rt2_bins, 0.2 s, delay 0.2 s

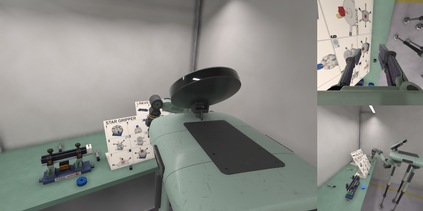R 513 121 1037, 14 7 -99, -94 -30 -15, 47. Base. Camera -404 288 1580, 92 -21 -33, -21 -98 3

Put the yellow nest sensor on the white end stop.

0 136 88 123 124 125 129 154 128 128 128
